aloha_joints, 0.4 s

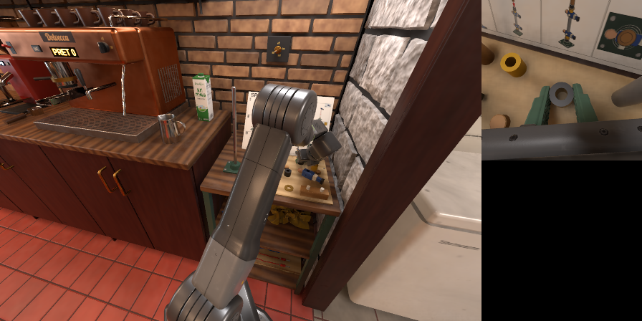R joints 54 45 65 39 46 -66, 498 -525 17, 64 -11 -76, -17 -98 0, 29. Torso joints 281. Base. Camera -86 -30 530, 77 -25 -59, -31 -95 0
[0.948, 0.782, 1.127, 0.673, 0.808, -1.143, 0.26, 0.281, 0.000, 0.000, 0.000]

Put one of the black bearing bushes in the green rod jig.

[0.937, 0.736, 1.117, 0.637, 0.846, -1.086, 0.00, 0.281, 0.000, 0.000, 0.000]
